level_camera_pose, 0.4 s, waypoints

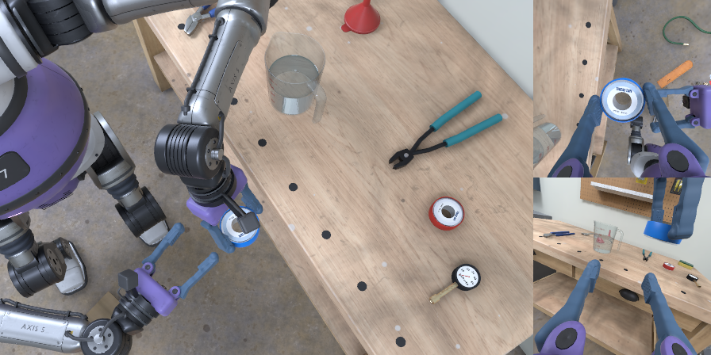R -126 879 230, 64 0 77, 77 0 -64, 67. L -43 795 244, 26 95 -18, -56 0 -83, 63. Camera 984, 0 93 38, 100 0 0
R468720307564500577577500436067 L489699311526595482444500417063

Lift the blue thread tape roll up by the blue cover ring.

R471720310564500577577500436067 L471699309526595482443500418050
